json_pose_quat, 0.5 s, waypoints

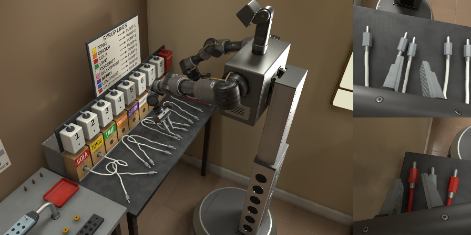R 456 -405 52, -54 -28 -79, -46 89 0, 31. L 468 78 64, -56 0 -83, -1 100 0, 29. Camera -325 1288 1295, 41 -67 -62, -84 -53 1
{"right": {"position": [0.456, -0.405, 0.052], "rotation": [0.312, 0.222, -0.921, 0.075], "gripper": 0.031}, "left": {"position": [0.468, 0.078, 0.064], "rotation": [0.292, 0.004, -0.956, 0.001], "gripper": 0.029}}

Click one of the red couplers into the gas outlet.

{"right": {"position": [0.442, -0.414, 0.019], "rotation": [0.311, 0.222, -0.921, 0.074]}, "left": {"position": [0.467, 0.078, 0.064], "rotation": [0.292, 0.004, -0.956, -0.001]}}
